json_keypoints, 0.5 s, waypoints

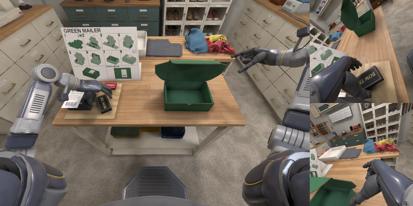R 581 -387 207, 8 78 -62, 99 -12 -3, 72, tips 15 -12 123, 15 106 124, 6 44 74, -10 41 66, -22 39 59. L 474 281 60, 1 -1 -100, -49 87 -2, 82, tips 15 1 125, 21 -96 126, 4 -95 125, -13 -96 122, -28 -96 107. Base. Head 0 54. Camera 107 0 542, 58 0 -81, 0 -100 0
{"right": {"points": [571.2, -480.6, 281.4, 535.3, -381.0, 208.6, 626.6, -392.3, 206.2], "thumb": [14.9, -12.2, 123.0], "index": [15.0, 105.8, 123.6], "middle": [6.0, 43.9, 73.9], "ring": [-9.8, 40.5, 65.7], "little": [-21.5, 39.3, 59.4]}, "left": {"points": [473.4, 282.6, 180.4, 449.6, 325.5, 59.6, 499.1, 236.4, 61.2], "thumb": [15.0, 1.4, 124.6], "index": [20.7, -95.5, 125.9], "middle": [4.3, -95.4, 125.4], "ring": [-12.6, -96.0, 121.8], "little": [-28.1, -96.1, 106.6]}, "base": [0.0, 0.0, 0.000], "head": [0.001, 0.944]}

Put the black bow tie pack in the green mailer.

{"right": {"points": [571.2, -480.7, 281.4, 535.3, -381.1, 208.6, 626.5, -392.4, 206.2], "thumb": [14.7, -11.5, 122.9], "index": [14.9, 105.9, 123.9], "middle": [6.0, 43.9, 73.8], "ring": [-9.8, 40.5, 65.4], "little": [-21.1, 39.4, 59.2]}, "left": {"points": [473.3, 282.7, 141.1, 449.7, 325.6, 20.3, 499.1, 236.7, 21.9], "thumb": [14.7, 1.2, 124.6], "index": [20.7, -95.7, 125.9], "middle": [4.3, -94.9, 125.4], "ring": [-12.7, -95.8, 121.8], "little": [-28.2, -97.0, 106.6]}, "base": [0.0, 0.2, 0.000], "head": [-0.001, 0.943]}
